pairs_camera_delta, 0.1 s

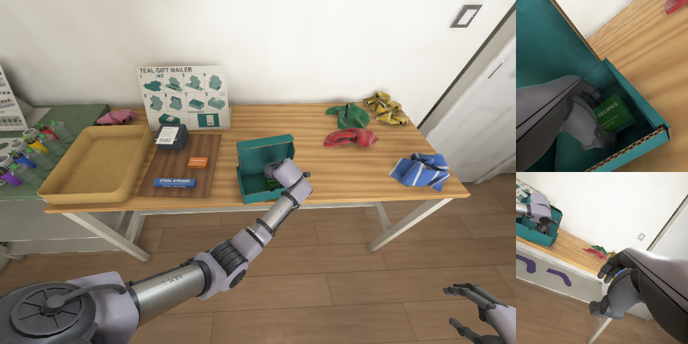R 440 303 448, -12 21 97, 11 -97 22, 45, tips 15 17 124, 23 77 125, 5 77 125, -11 40 66, -27 38 59. L 81 38 845, 0 62 79, 21 77 -60, 53, tips 15 -10 125, 23 -79 125, 5 -79 125, -12 -43 56, -28 -40 51. Base. Head 42 52. Camera 1529, 0 -62 -79

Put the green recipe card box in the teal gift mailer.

R: position x=+0 y=+0 z=+0 thumb thumb_x=+0 thumb_y=+0 thumb_z=+0 index index_x=+0 index_y=+1 index_z=+0 middle middle_x=+0 middle_y=+0 middle_z=-1 ring ring_x=+0 ring_y=+0 ring_z=+0 little little_x=+0 little_y=+0 little_z=+0 | L: position x=+0 y=+0 z=+0 grip=+5 thumb thumb_x=+0 thumb_y=+3 thumb_z=+0 index index_x=+0 index_y=-2 index_z=+0 middle middle_x=+0 middle_y=-3 middle_z=+0 ring ring_x=+0 ring_y=+0 ring_z=+0 little little_x=+0 little_y=+0 little_z=+0 | base forward=+0 left=+0 turn_left=+0.0
